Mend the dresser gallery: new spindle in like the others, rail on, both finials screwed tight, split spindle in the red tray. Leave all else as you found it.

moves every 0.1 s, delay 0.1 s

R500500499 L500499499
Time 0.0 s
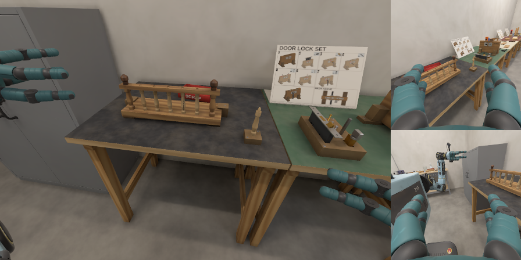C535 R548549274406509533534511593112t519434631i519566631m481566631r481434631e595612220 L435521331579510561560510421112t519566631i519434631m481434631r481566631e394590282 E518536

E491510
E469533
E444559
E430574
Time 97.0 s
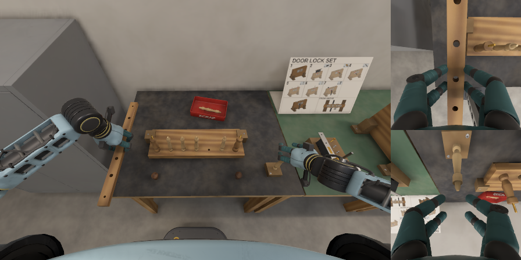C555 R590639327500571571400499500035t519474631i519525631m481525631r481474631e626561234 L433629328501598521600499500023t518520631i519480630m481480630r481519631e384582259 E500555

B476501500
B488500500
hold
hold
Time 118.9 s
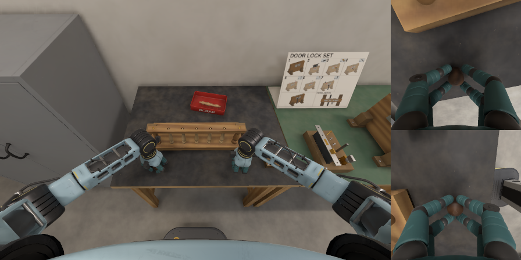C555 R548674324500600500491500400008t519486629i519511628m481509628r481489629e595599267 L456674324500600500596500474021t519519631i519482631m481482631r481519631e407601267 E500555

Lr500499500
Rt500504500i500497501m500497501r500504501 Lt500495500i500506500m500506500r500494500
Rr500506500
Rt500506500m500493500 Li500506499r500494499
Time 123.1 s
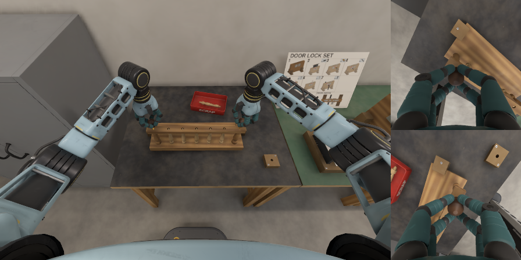C555 R548630354499600500544501410005t519490631i519511630m481508630r481492630e591579290 L456630354500600500581500559003t519510631i519491631m481491631r481510631e419591288 E500555

R499505497 L500506498
R500506498 L500506498
R500507498 L500506498
R500507498 L500507498
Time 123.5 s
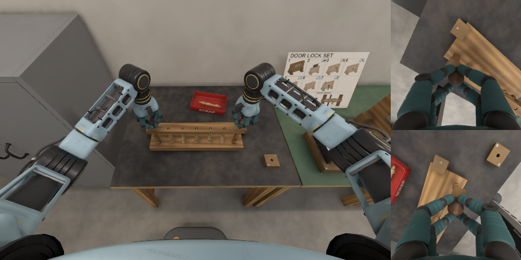C555 R548632354499600500544501410005t519490631i519511630m481508630r481492630e591579290 L456632354500600500581500559003t519510631i519491631m481491631r481510631e419591287 E500555

R500507498 L500507499
R500506499 L500507499
R500504499
hold
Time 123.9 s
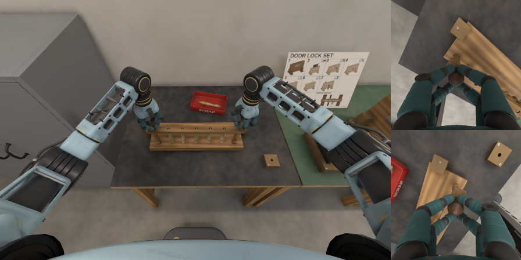C555 R548634354499600500544501410005t519490631i519511630m481508630r481492630e591580289 L456634354500600500581500559003t519510631i519491631m481491631r481510631e419592287 E500555

R500499499 L500499499
hold
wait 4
R500499499500508500500t499505498i501492497m501496498r501505498 L500500498500508500500t500496498i499507497m499506497r499493497
R500500499500518500500t499507497i501488495m501492497r501509496 L500500498500518500500t500493497i499511495m499510496r499489495
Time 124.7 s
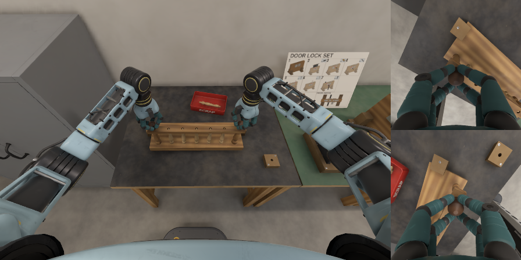C555 R548634354499600500544501410005t519490631i519511630m481508630r481492630e591580289 L456634354500600500581500559003t519510631i519491631m481491631r481510631e419592287 E500555

R500500499500535500500t499508497i501488495m501491497r501509496 L500500498500535500500i499512494m499511495r499488495
R500500498500550500500i501488495m501491496r501508496 L500500498500551500500i499512494m499510496r499489495
R500500498500563500500i501489495m501492496r501508496 L500500499500563500500m500510495
R500500498499570500500t499507497i501488495m501492496r501508496 L500500499500570500500
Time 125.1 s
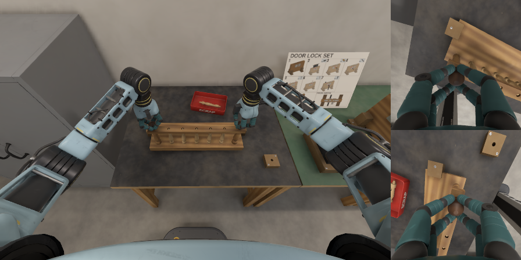C555 R548634354499600501508501400003t519491630i519510630m481508630r481493630e590582289 L456634353500600500597500524002t519509630i519491630m481493630r481508630e417590288 E500555

R500500498499574500500i501489495m501492497r501508496 L500500499500573500500
R500500498499575500500i501489495m501493497r501508496 L500500498500575500500e491486506
R500500498500576500500i501489495m501493497r501508496 L500500498499576500500
R500500498500576500500i501489495m501493496r501508496 L500500498499576500500
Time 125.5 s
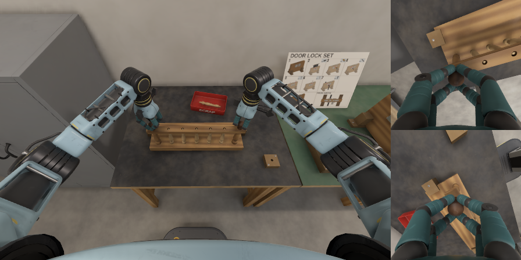C555 R548634354500600500435500424003t519490630i519510630m481507630r481493630e588585288 L456634353499600501586501449000t519508629i519491630m481494630r481508630e414586289 E500555

R500500498500576500500i501489495m501493496r501508496 L500500498499576500500
R500500498500575500500i501489495m501493496r501508496 L500500498500575500500
R500500498500575500500i501489495m501493497r501508496 L500500498500575500500
R499500498500576500500i501489495m501492497r501507497 L500500498500575500500
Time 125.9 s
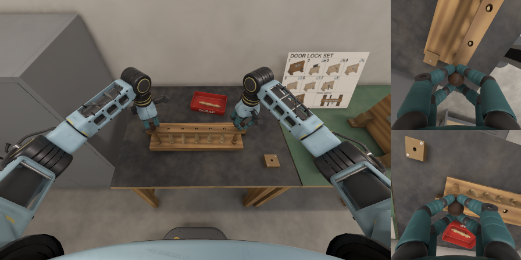C555 R548634354500600500400500505003t519491630i519510630m481508630r481493630e585589286 L456634353499600501512501401000t519507629i519492630m481494630r481508630e412583290 E500555

R499500498500576500500i501489495m501492497r501507497 L500500498499576500500e496488506
R499500497500576500500i501489495m501492497r501507497 L500500498499576500500
R499500498500576500500i501489495m501493497r501507497 L500500498499576500500
R499500497500576500500i501489495m501493497r501507497 L500500498500576500500
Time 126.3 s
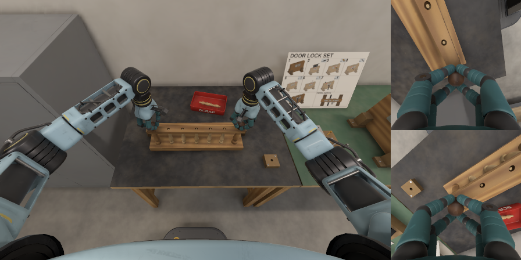C555 R548634354500600500428500569003t519491630i519510630m481508630r481493630e581593285 L456634354500600500445500417000t519507629i519492630m481494630r481508630e410579291 E500555

R499500498500575500500i501489495m501493497r501507497 L500500497500576500500
R499500498500575500500i501489495m501493497r501507497 L500500497500576500500
R499500498500575500500i501489495m501492497r501507497 L500500497500575500500
R499500498500576500500i501489495m501492497r501507497 L500500498499575500500e499488505
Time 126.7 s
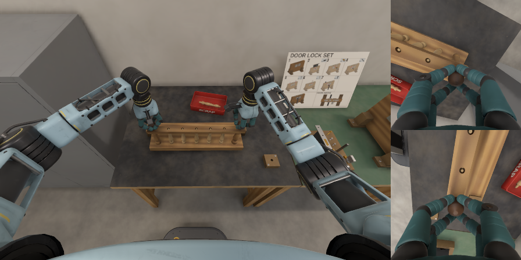C555 R548634354500600500510500599003t519491630i519510630m481508630r481493630e575597283 L456634354500600501400500493000t519507629i519492630m481494630r481508630e409577292 E500555

R498500498500576500500i501489495m501492497r501507497 L499500498500576501500
R498500498500576500500t499508496i501489495m501493497r501507497 L499500498500576501500
R498500498500576499500i501489495m501492497r501507497 L499500498500576501500
R499500499500576499500i501489495m501492497r501507497 L499500498500576500500
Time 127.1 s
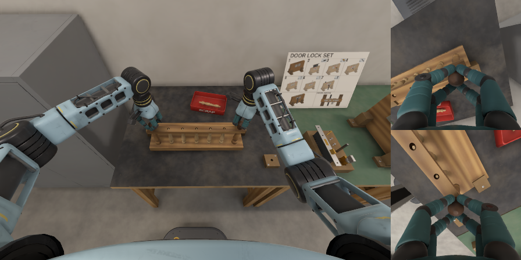C555 R548634354499600500573501569003t519491630i519510630m481508630r481493630e568600282 L456634354500600500420500560000t519507629i519492630m481494629r481508630e408574293 E500555

R499500499500576499500i501489495m501492497r501507497 L499500498500576500500
R499500499500575499500i501489495m501492497r501507497 L499500498500575500500
R499500499500575499500i501489495m501492497r501507497e475503497 L499500498500575501500
R499500499500572500500i501489495m501492497r501507497 L499500499500572501500
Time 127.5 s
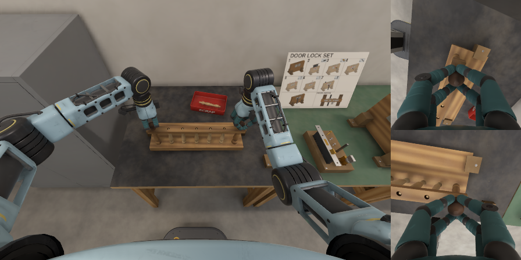C555 R548634354499600500600501494003t519491630i519510630m481508630r481494630e560602281 L456634354500600500488500599000t519508629i519492630m481494629r481508630e408572294 E500555

R499500499500553499500t499507497i501489495m501492496r501507497 L499500499500553500500
R499500499500531499500i501489495m501492496r501507497 L499500499500531500500
Ri501489495m501492496r501506497
Ri501489495m501493497r501506497
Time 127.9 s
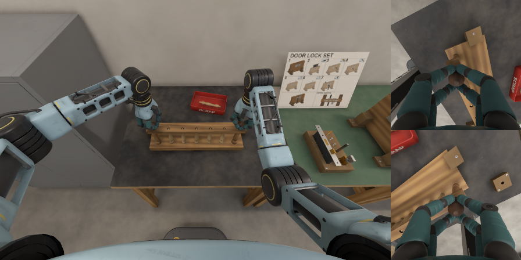C555 R548634354500600500582500442003t519491630i519510630m481507630r481494630e555602281 L456634354500600500543500591000t520508629i519492630m481494629r481508630e407571294 E500555

Ri501489495m501493497r501506497
Ri501489495m501493497r501506497 L500500499500501500500
Ri501489495m501493497r501506497
Ri501489495m501493497r501506497
Ri501489495m501493497r501506498
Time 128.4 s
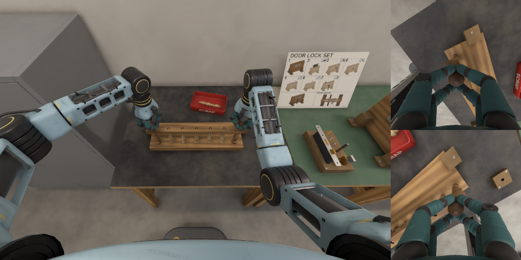C555 R548634354500600500581500441003t519491630i519510630m481507630r481494630e555602281 L456634354500600500544500590000t520508629i519492630m481494629r481508630e408571294 E500555

Rt499505498i501491497m501494498r501505499 Lt499495498
R500500499501498501500t500502499i500497499m500498499r500502499 L500500499500498500500t499498499i500507497m500504498r500494497
R500500499501496501500t500499500i500501500m500501500r500499500 L500500499500495500500t499504501i500498500m500496501r500502500
R500500499500489500500t500497500i500503500m500503500r500497500 L500500499500489500500t499508502i500492501m500490502r500508501
R500500499500481500500t500496500i500504500m500504500r500496500 L500500499500480500500t499508501i500492501m500489501r500509501
R500500499500466500500r500496500 L500500499500466500500t499507501i500491501m500490501r500509501
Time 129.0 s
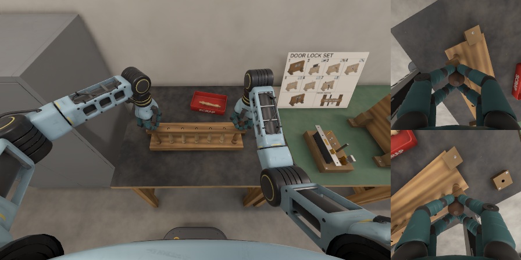C555 R548634354500600500586500449009t519488630i519513630m481510630r481492630e556602281 L456634354500600500535500594012t519514631i519487631m481487631r481513630e408571294 E500555

R500500499500453500500 L500499499500453500500i500496501m500495501r500506501e502502500
R501500499500440500500i500500499m500502500 L500499499500440500500t500501500i500499500m500499500r500501500
R501499499500432500500 L501499498500432500500t500499500m500501500r500499500
R501499499500428501500 L501500498500428500500
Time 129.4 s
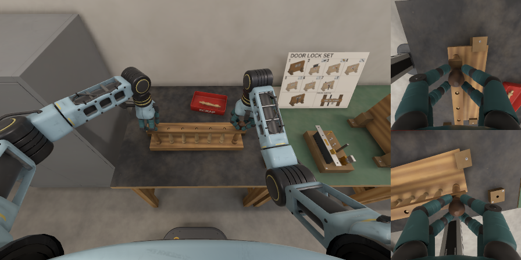C555 R548635354500600500600500494013t519486630i519515630m481513630r481489630e562601281 L456635354500600500488500599019t518517631i519483631m481483631r481518631e408572294 E500555

R500499499500426501500e528492506 L501500499500426500500
R500500499500425501500i500499500 L500500499500425500500
R501500499500425501500m500499499 L500499499500424500500e503505500
R501500499500425501500 L500499499500424500500
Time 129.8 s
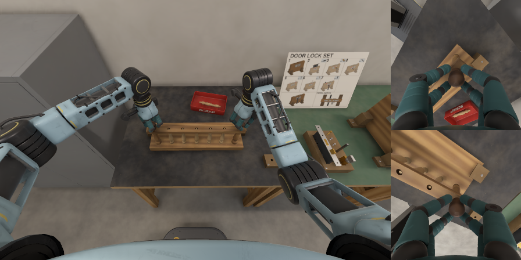C555 R548634354501600500567500574012t519486630i519514630m481514630r481488630e570599283 L456634354500600500415500553017t518516631i519483631m481484631r481517631e409575293 E500555

R500499499500425501500 L500499499500424500500
R500499499500424501500m500499500 L500500499500424500500
R500499499500424500500 L499500499500424500500
R500500498500424500500m500499500r500501499 L499500499500425500500
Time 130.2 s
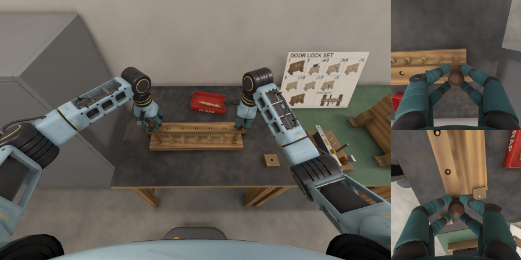C555 R548634354500600500502500600012t519486630i519514630m481513630r481487630e577596284 L456634354500600500401500485017t518516631i519483631m481484631r481517631e409577292 E500555

R500499498500425500500r500502499 L499500499500425500500
R500499498500425500500m500499500 L500499499501425500500
R500499499499425500500 L500499498501424500500e505508498
R499500499499424500500m500499500r500503499 L500499498500424500500
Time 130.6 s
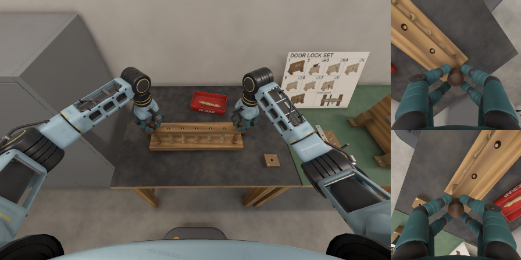C555 R548634354500600501429500570012t519486630i519514630m481513630r481488630e582592285 L456634354500600500443500418017t518516631i519483631m481484631r481517631e410580291 E500555

R500499499499424500500 L500500498500424500500
R500499498500424501500m500499500 L500500499500424500500
R500499498500425501500 L500500499500425500500
R500499498500425500500 L500499499501425500500
